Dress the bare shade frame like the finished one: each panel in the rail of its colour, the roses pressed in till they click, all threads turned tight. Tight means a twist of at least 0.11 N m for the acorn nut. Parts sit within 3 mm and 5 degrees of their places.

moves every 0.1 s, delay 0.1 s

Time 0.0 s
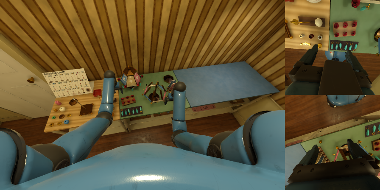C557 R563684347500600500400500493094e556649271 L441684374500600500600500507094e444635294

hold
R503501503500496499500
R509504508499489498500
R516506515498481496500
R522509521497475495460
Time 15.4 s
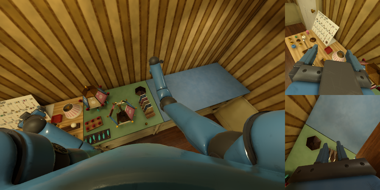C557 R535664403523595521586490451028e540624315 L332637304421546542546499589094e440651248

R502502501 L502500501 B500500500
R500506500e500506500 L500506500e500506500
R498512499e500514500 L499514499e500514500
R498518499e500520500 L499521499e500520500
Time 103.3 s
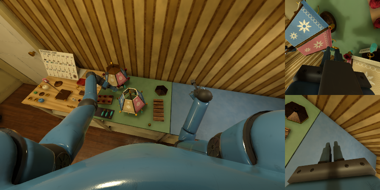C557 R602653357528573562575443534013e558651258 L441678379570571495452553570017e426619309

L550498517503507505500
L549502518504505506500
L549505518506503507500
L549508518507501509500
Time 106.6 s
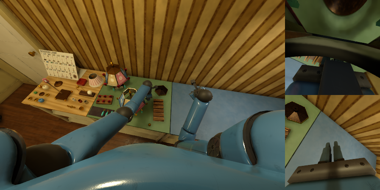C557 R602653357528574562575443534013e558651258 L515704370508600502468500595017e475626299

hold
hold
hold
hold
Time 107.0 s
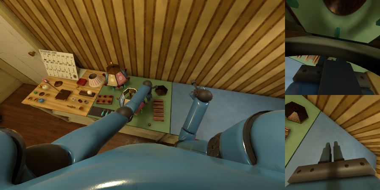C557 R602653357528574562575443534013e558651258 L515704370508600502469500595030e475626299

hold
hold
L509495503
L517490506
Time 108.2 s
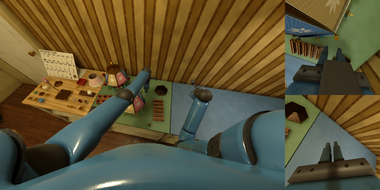C557 R602653357528574562575443534013e558651258 L507685384502600493500507600030e477605316

L451481510495517500500
L449485507495516500500
L448490504494515499500
L447493501495515498500
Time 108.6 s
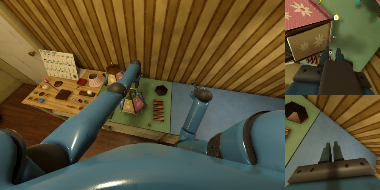C557 R602653357527574562575443534013e558651258 L488677388500599486523514596025e467601322

L447498497495516498500
L447504493495516497500
L449509489494517496500
L451514485494519496500
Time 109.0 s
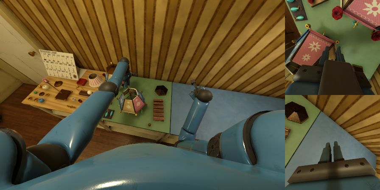C557 R602653357527574562575443534013e558651258 L462675388499597477548520585025e455602323

L453518483494520496500
L456523480494521495500
L460526477494521494500
L463528474494520494500
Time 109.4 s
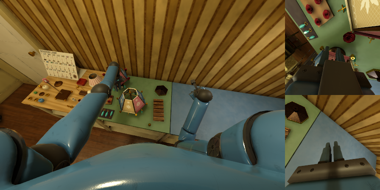C557 R602653357527574562575443534013e558651258 L441684380498595468573523565025e445605322

L464528472495520494500
L466528469495520493500
L467526466495520493500
L467521464495521493500
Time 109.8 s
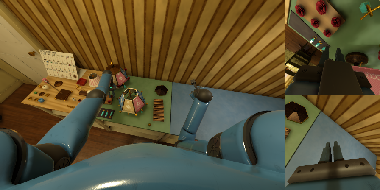C557 R602653357527574562575443534013e558651258 L425696368497592461591519538025e437613317

L468515460495521492500
L470509457494520492500
L473506455494519492500
L478504457494516492500
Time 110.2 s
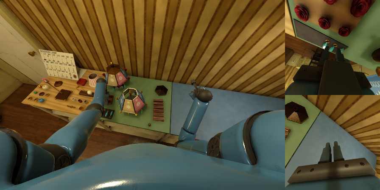C557 R602653357527574562575443534013e558651258 L411703350495589455599509507025e432628302

L486507467495511494500
L493509481497506497500
L497506492499503499500
L499502498
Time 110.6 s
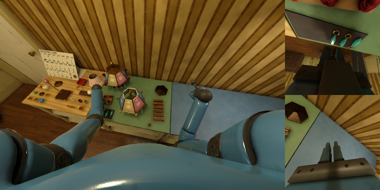C557 R602653357528573562575443534013e558651259 L405706336495587451599500489025e431636291

hold
hold
L500507499499503501500
L500514498499506501500
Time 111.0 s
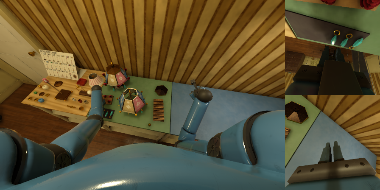C557 R602653357528574562575443534013e558651258 L404707335495587451599499488025e431636291

L499515497500505501500
L499514497
L500513498500501500500
L500511498
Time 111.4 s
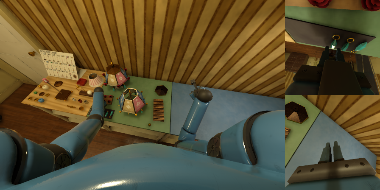C557 R602653357528574562575443534013e558651258 L404713334490586450598501482025e432636291

hold
L500502499
L500500500500500500487
hold
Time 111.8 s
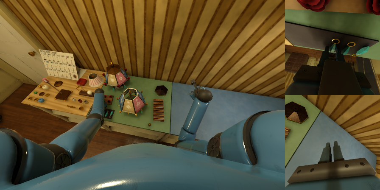C557 R602653357528574562575443534013e558651258 L404717334490586450598500481025e432635292

hold
hold
hold
hold
L500490500
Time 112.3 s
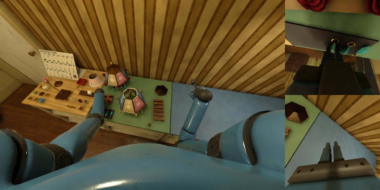C557 R602653357528574562575443534013e558651258 L404716334490586450598500481017e431635292

L501480502501502499500
L504480509504509495500
L508484517507516490500
L511491522509521488500
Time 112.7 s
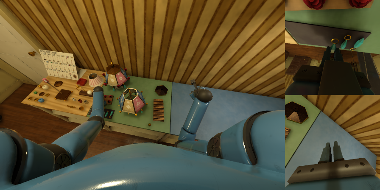C557 R602653357528573562575443534013e558651258 L405709337490589455596496472017e433638289

L513497523510523488500
L516499522511523488500
L518497521512523488500
L519494522512523488500
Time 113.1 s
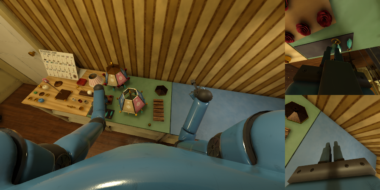C557 R602653357528574562575443534013e558651258 L410708345494595470582487444017e435639287

L519491524512523487500
L517488527511523487500
L515488529511524488500
L513492527510524488500
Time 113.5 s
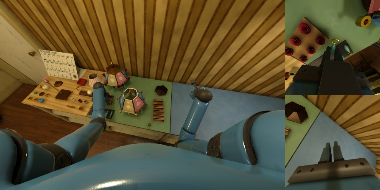C557 R602653357528573562575443534013e558651259 L419703358507599490550488414017e435640287

L512497524510524488500
L513503520511524488500
L515507517511524489500
L519503521513524491500
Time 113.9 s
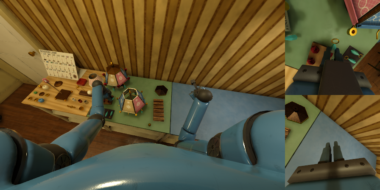C557 R602653357528574562575443534013e558651258 L425703368523597500513496401017e433636291

L524495527514523492500
L527489531514521493500
L528487531514518494500
L521495523511512496500
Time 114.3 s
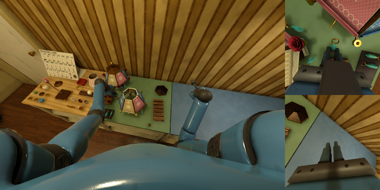C557 R602653357528574562575443534013e558651258 L436701380535593510480517404017e433632297

L513503514506507498500
L505504506503503499500
hold
hold
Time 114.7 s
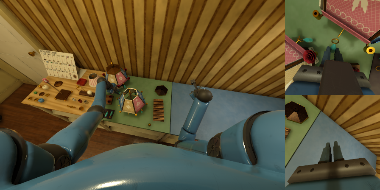C557 R602653357528574562575443534013e558651258 L441701386539591514472526408017e434629302

hold
L504501496
L508503493499500500500
L509504492
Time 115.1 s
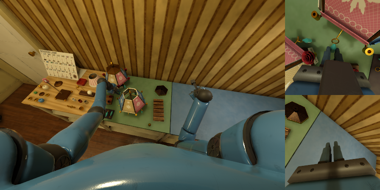C557 R602653357528574562575443534013e558651258 L442702385539591514472526408017e435629301

L508503493
L506504495
L503504497
hold
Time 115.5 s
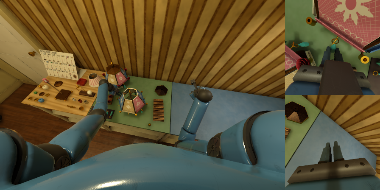C557 R602653357528574562575443534013e558651258 L445703382539591513472526408017e436632298

L500501500
hold
hold
L500500500500500501513
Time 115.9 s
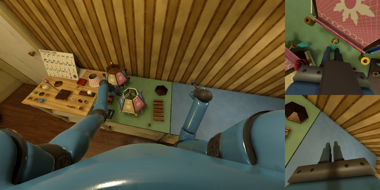C557 R602653357528574562575443534013e558651258 L445704382539591513472525407017e436632298

hold
hold
hold
hold
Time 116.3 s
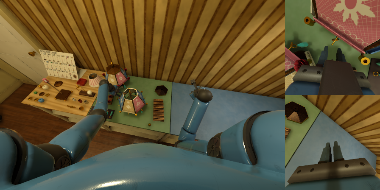C557 R602653357528574562575443534013e558651258 L445704382538591513472525407030e437632298

hold
hold
L497490500
L494480501
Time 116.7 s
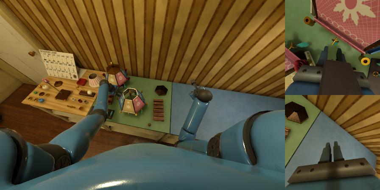C557 R602653357528574562575443534013e558651258 L445704382539591513472525407030e437632298

L491476500
L488479497499498500500
L482494484495494502500
L477511470491489505500
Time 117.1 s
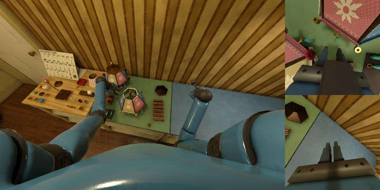C557 R602653357528574562575443534013e558651258 L441695382538591513473525407030e435633296

L475522462490484506500
L476523461490481507495
L478517468489478507500
L482509477490475507500
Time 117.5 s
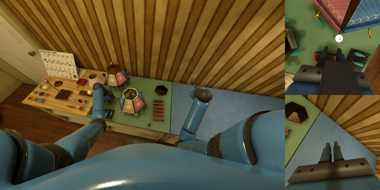C557 R602653357528574562575443534013e558651258 L431703367528596508493510401030e435640285

L485502486491474508500
L488498490491474508500
L489498488491474507500
L489501482491473508500
